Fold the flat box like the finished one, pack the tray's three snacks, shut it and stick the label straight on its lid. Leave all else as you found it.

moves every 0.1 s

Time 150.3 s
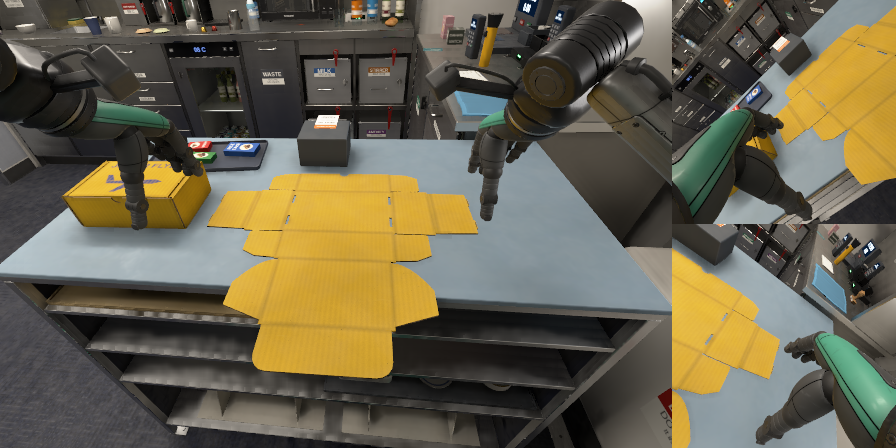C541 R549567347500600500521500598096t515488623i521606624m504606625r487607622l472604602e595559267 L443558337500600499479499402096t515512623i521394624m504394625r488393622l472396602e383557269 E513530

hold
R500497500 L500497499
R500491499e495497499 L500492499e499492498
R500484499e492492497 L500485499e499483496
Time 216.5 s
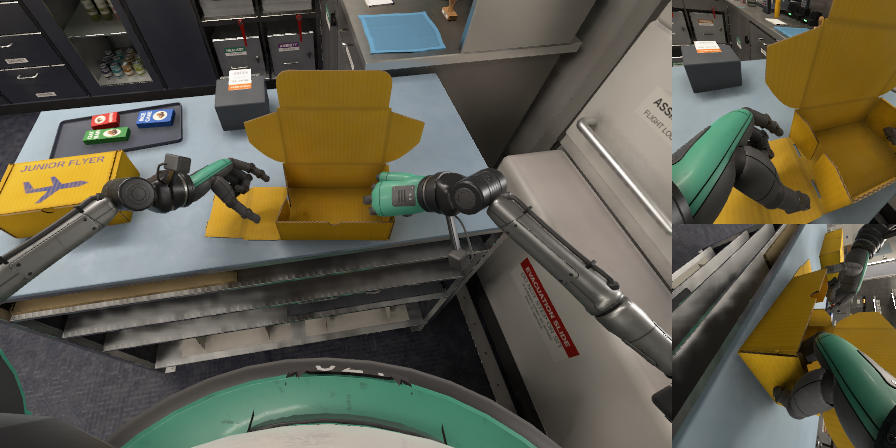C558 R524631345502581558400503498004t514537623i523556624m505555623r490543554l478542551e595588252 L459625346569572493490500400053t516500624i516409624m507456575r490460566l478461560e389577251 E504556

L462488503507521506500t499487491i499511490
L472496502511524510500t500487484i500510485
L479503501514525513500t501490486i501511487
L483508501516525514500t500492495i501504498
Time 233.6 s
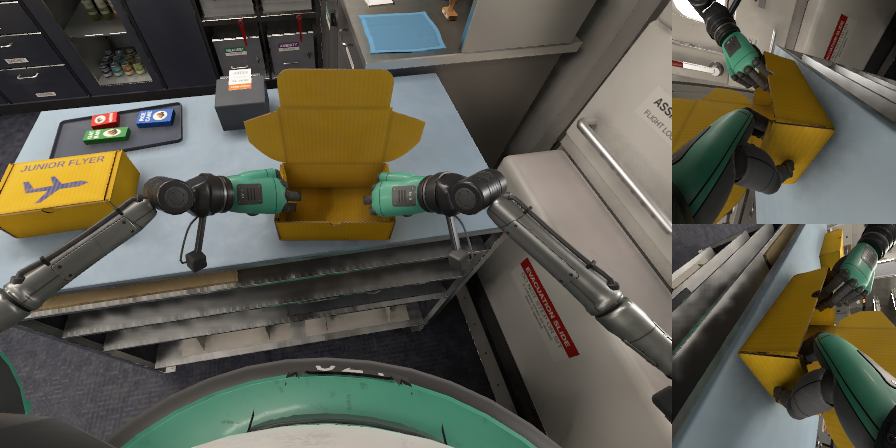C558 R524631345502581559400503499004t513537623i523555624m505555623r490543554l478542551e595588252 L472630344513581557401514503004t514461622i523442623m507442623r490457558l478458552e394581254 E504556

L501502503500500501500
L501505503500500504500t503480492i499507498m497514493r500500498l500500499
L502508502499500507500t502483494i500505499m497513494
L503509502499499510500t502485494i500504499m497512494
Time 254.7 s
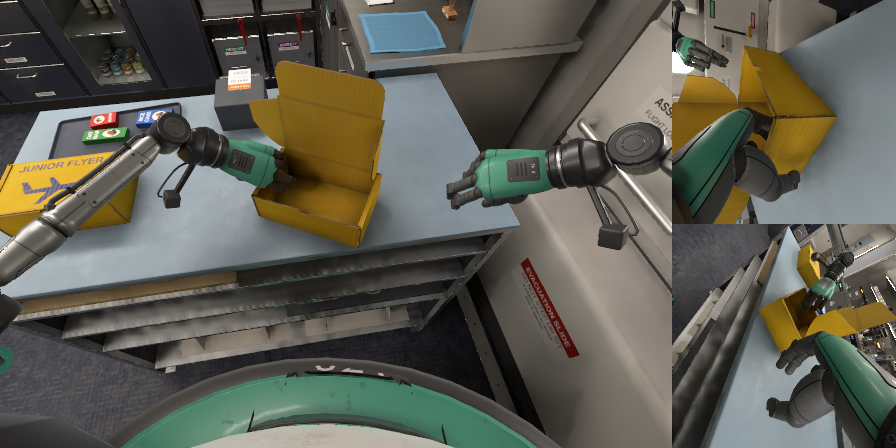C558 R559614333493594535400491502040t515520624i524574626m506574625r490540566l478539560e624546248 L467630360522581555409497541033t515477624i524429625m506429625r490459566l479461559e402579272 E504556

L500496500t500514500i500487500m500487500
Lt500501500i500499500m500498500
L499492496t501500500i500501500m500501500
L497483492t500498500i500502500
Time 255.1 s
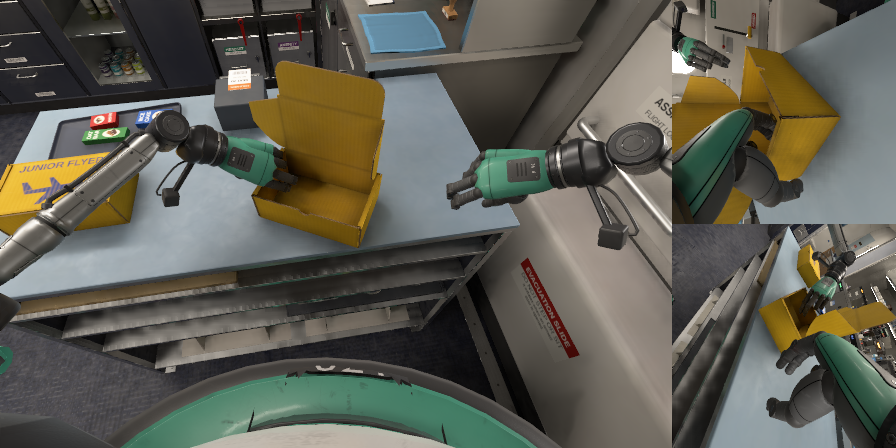C558 R559614333493594535400491502040t515520624i524574626m506574625r490540566l478539560e624546248 L467629360522581555409497541049t515485624i524422625m506421626r490459566l479461559e401579272 E504556

L494471487499498500500
L492462483498495499500
L489465486495488497500
L488475492492480495500
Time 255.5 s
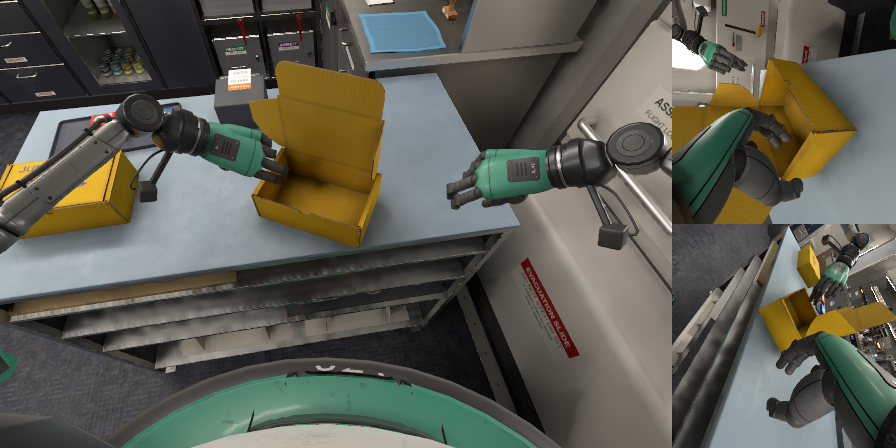C558 R559614333493594535400491502040t515520624i524574626m506574625r490540566l478539560e624546248 L463615355518582554406499533050t515486624i524421625m506421626r490459566l479461559e393573267 E504556

L487485498489474493500
L487490502488471492500
L487493504488469492500
L487494503488469492500e490490492
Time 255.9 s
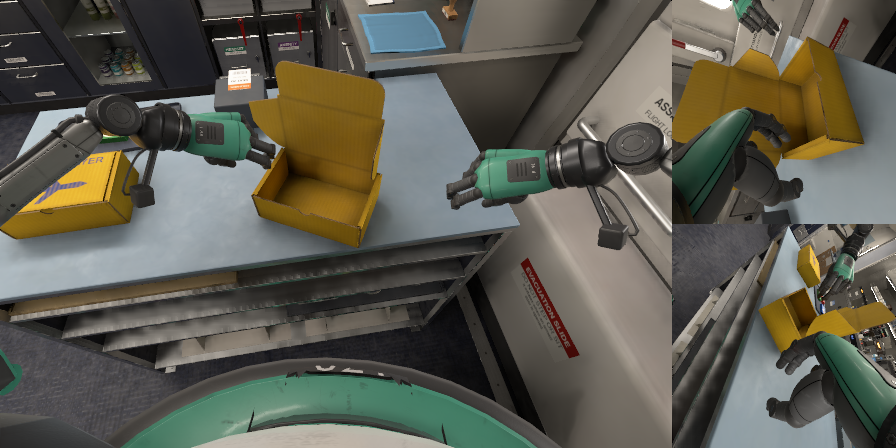C558 R559614333493594535400491502040t515520624i524574626m506574625r490540566l478539560e624546248 L458611354507589545401511494050t515486624i524421625m506421626r490459566l479461559e388570262 E504556

L486494503488469492500
L485494504488469493500
L485494504488469493500
L483495504488468492500
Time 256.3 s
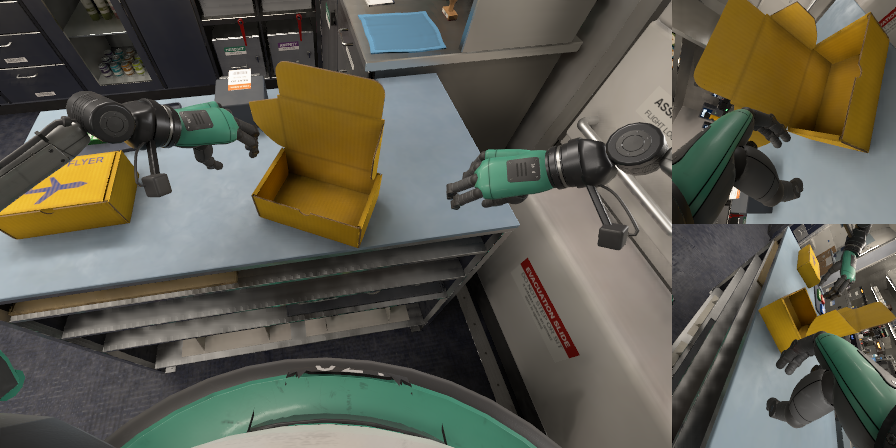C558 R559614333493594535400491502040t515520624i524574626m506574625r490540566l478539560e624546248 L452609355500594533412516456050t515486624i524421625m506421626r490459566l479461559e385567260 E504556

L481496503488467492500
L478495503488467492500
L474495503489468493500
L470496502490469493500
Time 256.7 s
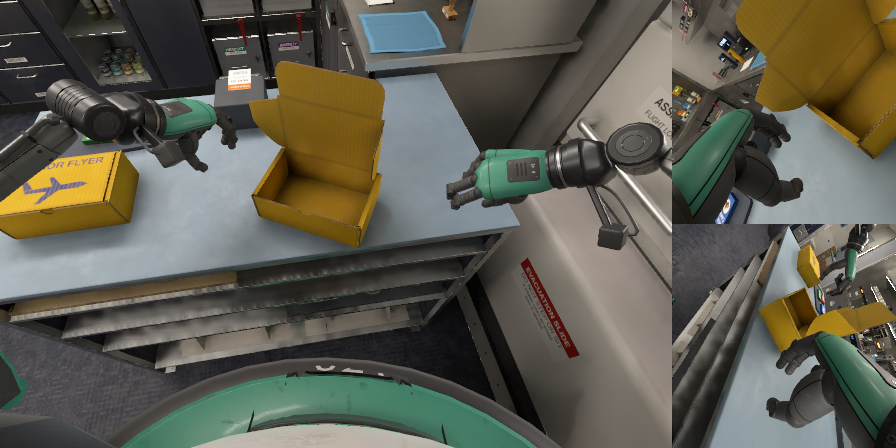C558 R559614333493594535400491502040t515520624i524574626m506574625r490540566l478539560e624546248 L442607356499599515447512416050t515486624i524421625m506421626r490459566l479461559e385568258 E504556

L462497500492471495500
L453498497493473496500
L443500494495476498500
L436501492497478499500e484479477
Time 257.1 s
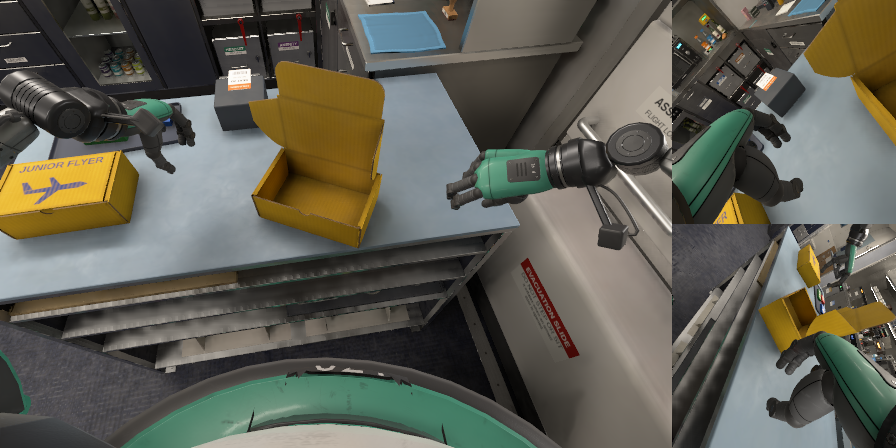C558 R559614333493594535400491502040t515520624i524574626m506574625r490540566l478539560e624546248 L424606355502600506483506402050t515486624i524421625m506421626r490459566l479461559e380563253 E504556

L432502492498479500500
L432502492498480500500
L432501493498480500500
L432501492498480500500
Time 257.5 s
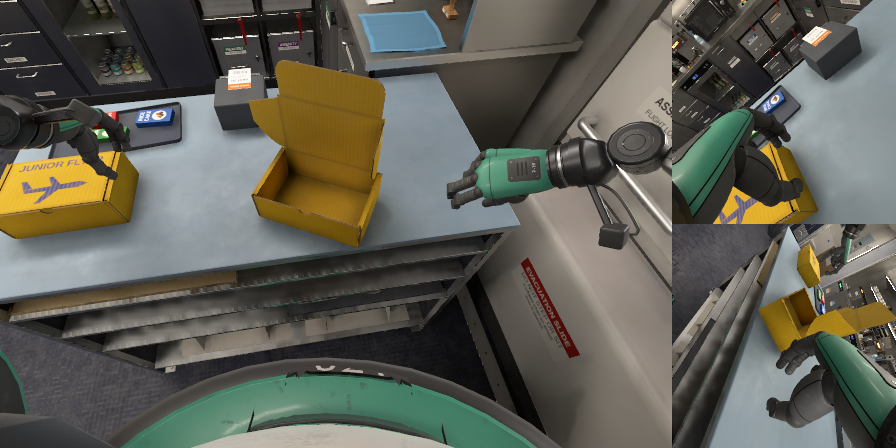C558 R559613333493594535400491502040t515520624i524574626m506574625r490540566l478539560e624546248 L400607352501600504508504400050t515486624i524421625m506421626r490459566l479461559e376556244 E504556

L431502492498480500500
L431502491498480501500
L431502491498480501500
L432502492498480500500
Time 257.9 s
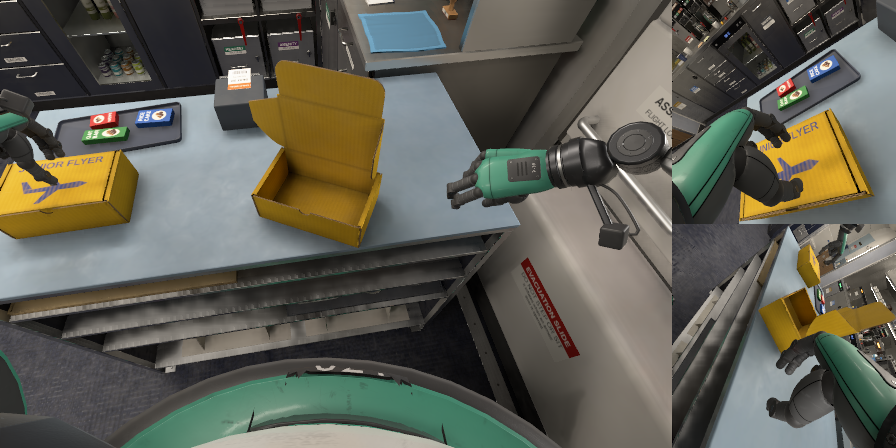C558 R559614333493594535400491502040t515520624i524574626m506574625r490540566l478539560e624546248 L369607348500600501539501408050t515486624i524421625m506421626r490459566l479461559e376557240 E504556

L441502493499483500500
L455501495499487501500e498494505
L473501497499492501500
L489500499
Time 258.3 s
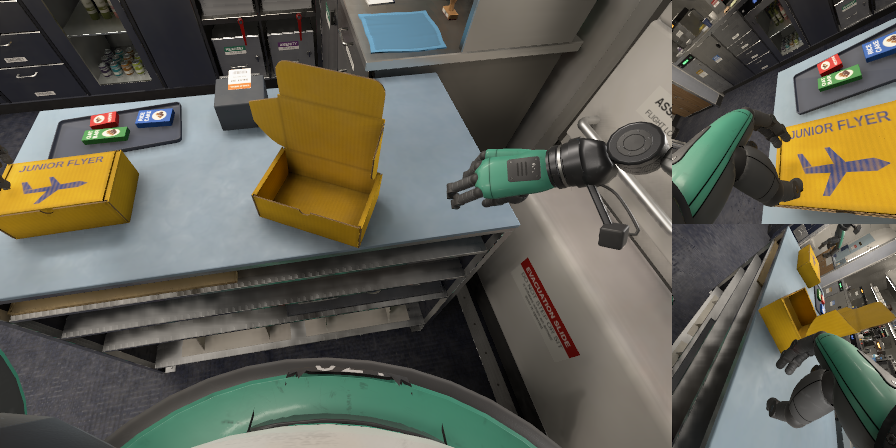C558 R559614333493594535400491502040t515520624i524574626m506574625r490540566l478539560e624546248 L350608346500600500556500417050t515486624i524421625m506421626r490459566l479461559e376555241 E504556

hold
hold
hold
hold
R500499499
